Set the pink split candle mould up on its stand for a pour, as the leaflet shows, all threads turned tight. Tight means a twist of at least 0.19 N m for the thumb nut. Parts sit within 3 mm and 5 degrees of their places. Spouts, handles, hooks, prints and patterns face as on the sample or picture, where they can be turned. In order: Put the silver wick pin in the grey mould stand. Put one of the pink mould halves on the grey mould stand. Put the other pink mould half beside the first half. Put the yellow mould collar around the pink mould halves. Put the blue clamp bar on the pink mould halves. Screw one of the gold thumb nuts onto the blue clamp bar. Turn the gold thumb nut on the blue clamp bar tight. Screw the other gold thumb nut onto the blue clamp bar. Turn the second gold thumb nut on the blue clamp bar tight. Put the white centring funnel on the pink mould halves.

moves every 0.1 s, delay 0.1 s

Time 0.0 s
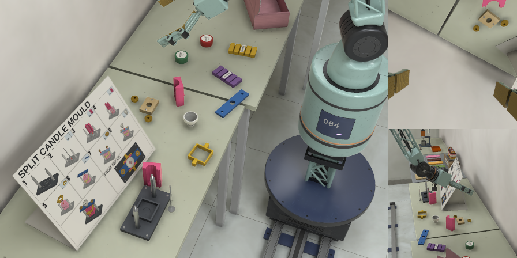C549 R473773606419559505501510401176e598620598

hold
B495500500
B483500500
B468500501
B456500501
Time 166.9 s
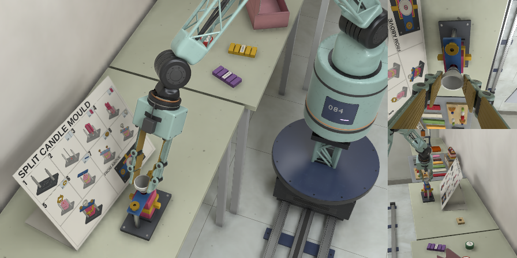C549 R463808474474587458584500446047e564665563

R500505500
R500506500
R500505500
R500505500
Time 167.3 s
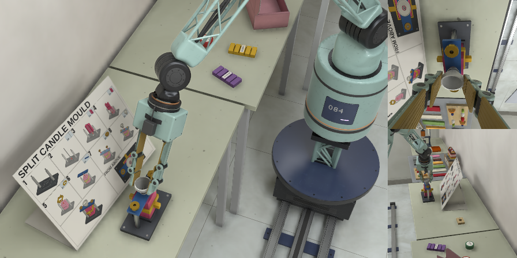C549 R463811473474587458584500446047e563666562

R500505500
R500505500
R500504500
R500500500
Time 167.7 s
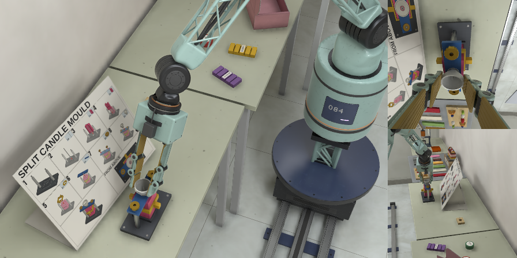C549 R463812474473587458584500446047e562666562

hold
R500500500500500500504
hold
hold
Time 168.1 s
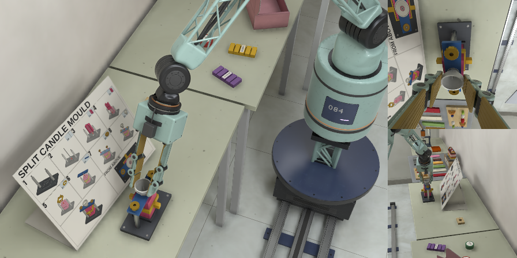C549 R463812474473587458584500446047e562666562

hold
R500500500501500500515
hold
hold
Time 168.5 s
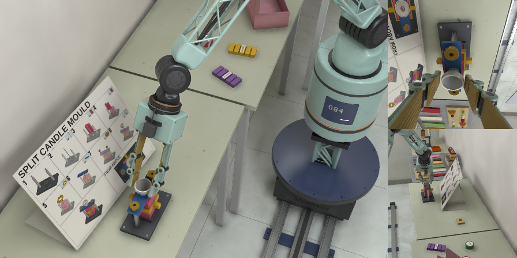C549 R463812473473587459584500446062e562666561

hold
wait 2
R501491501
R502480503
R504471506
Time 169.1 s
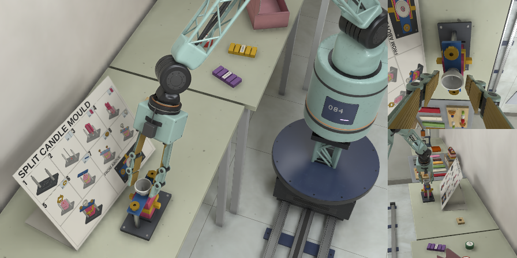C549 R463808474473587459584501446062e564664563

R505469508
R506467509
R507467510
R505474509
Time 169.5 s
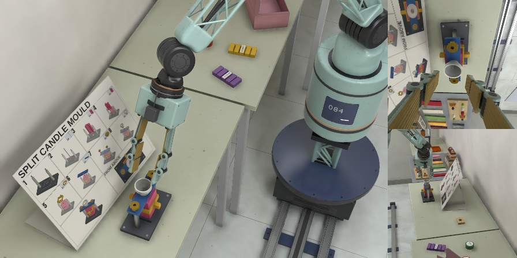C549 R466794478473587459584501446062e571657569

R504482507
R501492503
R500498501
hold
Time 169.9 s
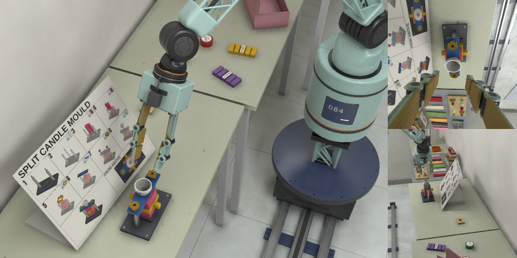C549 R467789480473587459584501446062e574655571

hold
hold
hold
hold
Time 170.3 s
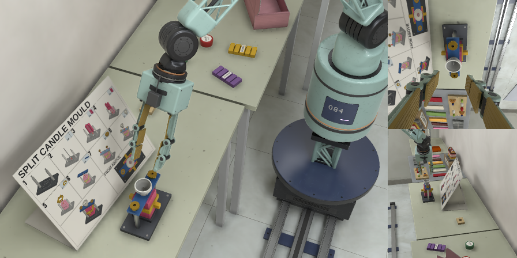C549 R467789480473587459584500446062e574655571

hold
hold
hold
hold
